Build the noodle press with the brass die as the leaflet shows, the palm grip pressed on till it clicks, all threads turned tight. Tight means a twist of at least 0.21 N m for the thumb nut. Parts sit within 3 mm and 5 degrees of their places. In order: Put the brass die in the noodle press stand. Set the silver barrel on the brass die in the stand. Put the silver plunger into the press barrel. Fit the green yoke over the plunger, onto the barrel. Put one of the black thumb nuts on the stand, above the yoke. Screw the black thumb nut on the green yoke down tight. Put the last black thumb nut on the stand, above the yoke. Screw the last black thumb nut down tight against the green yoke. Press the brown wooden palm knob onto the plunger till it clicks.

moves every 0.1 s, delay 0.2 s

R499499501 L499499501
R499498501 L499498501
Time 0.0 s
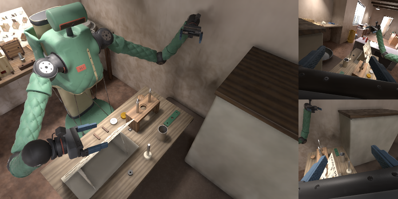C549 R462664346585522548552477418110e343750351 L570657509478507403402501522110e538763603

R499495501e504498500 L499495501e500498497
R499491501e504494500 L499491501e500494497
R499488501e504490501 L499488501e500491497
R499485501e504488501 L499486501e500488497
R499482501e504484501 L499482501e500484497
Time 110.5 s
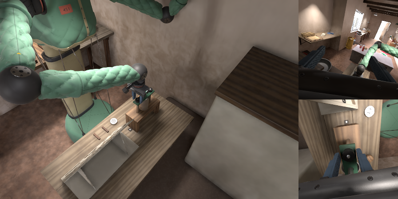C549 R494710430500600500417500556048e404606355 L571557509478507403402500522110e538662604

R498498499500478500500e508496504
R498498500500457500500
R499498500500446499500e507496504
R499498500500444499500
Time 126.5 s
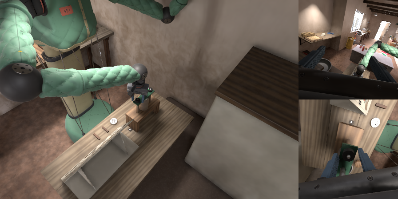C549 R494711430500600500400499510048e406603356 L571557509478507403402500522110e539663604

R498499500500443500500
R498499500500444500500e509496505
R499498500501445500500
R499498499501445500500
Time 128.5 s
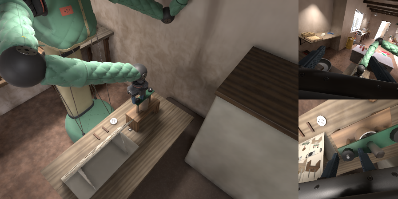C549 R494711430500600500570500572048e411591359 L571557509478507403402500522110e539663604

R498500500500443500500e505501503
R498499499500448500500
R499498500500466500500
R499498500
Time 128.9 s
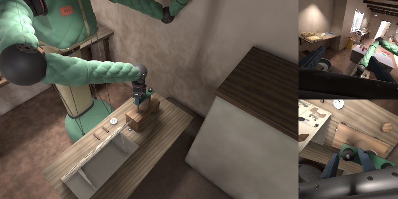C549 R494711430500600500496500600048e412589360 L571557509478507403402500522110e539663604

R498499500500498500500
hold
R498499500500500500460
R499499500500500500460
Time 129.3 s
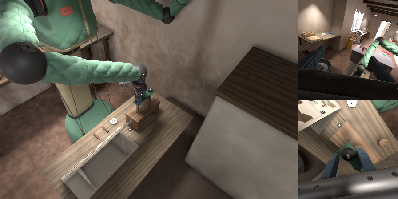C549 R494711430500600500466500594048e412589360 L571557509478507403402500522110e539663604

R499499500500500500460
R498498500500500500467
hold
hold
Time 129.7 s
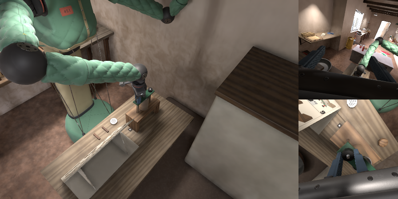C549 R494711430500600500466500594028e412589360 L571557509478507403402500522110e539663604

R498498499500504500500
R498498499500523500500e504504502
R498498499500543500500
R498498499500554500500
R498498499499556500500e504507501
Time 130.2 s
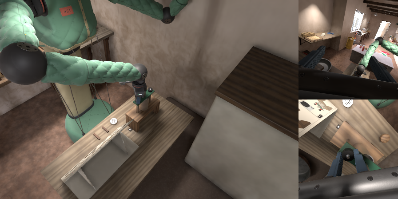C549 R494711430500600500487500599028e412589360 L571557509478507403402500522110e539663604

R498498499499557500500
R498498499499556500500e505506502
R498498499499556500500
R497498499499556500500e504507502
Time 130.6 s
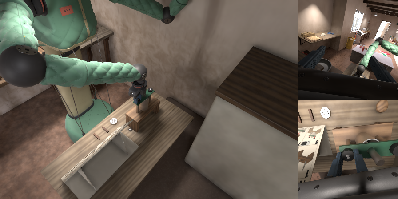C549 R494711430500600501562500579028e411590359 L571557509478507403402501522110e539662604

R497498499499556500500
R497498500499557501500e503508501
R497498500500556501500
R497498500500555501500e505506502
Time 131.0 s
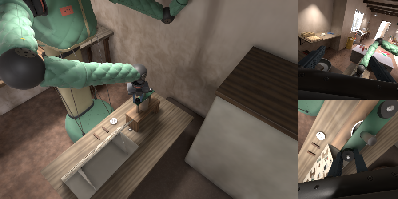C549 R494711430500600500600500508028e410592358 L571557509478507403402500522110e539663604

R497498500500557501500
R497498500500557501500
R497498500500557501500e504511502
R498498500500556501500
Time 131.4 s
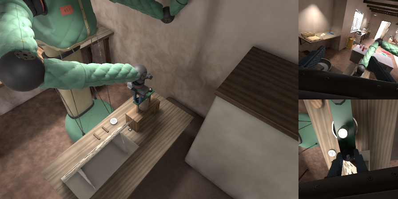C549 R494711430500600500576500434028e409594358 L571557509478507403402501522110e539662604

R498498501500556501500
R498498501500557501500e503510501
R498498501500556501500
R498498501500556500500e504509502
